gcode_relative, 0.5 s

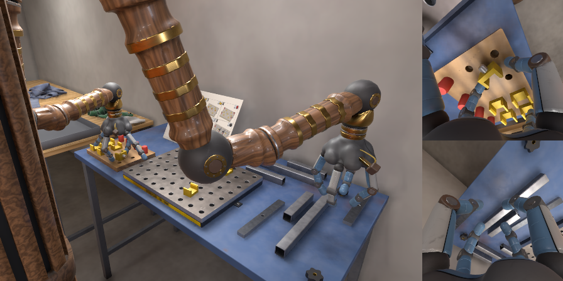R 574 -488 1005, 0 0 -100, 0 100 0, 59, tips 0 -40 179, 39 0 179, 0 40 179, -40 0 179. L 414 404 893, 0 0 -100, -97 -24 0, 60, tips 0 46 179, 146 0 158, 0 -34 179, -146 0 157. Base. Camera -163 -663 1454, 69 61 -39, 67 -74 1

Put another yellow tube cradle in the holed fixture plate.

T1 G91 G1 X0.0 Y0.0 Z0.0 A0.0 B0.0 C0.0 S59.6
T2 G91 G1 X0.0 Y0.0 Z0.0 A0.0 B0.0 C0.0 S45.2
T2 M100 (thumb) 0.0 -10.0 0.0
T2 M100 (middle) 0.0 1.4 -0.6
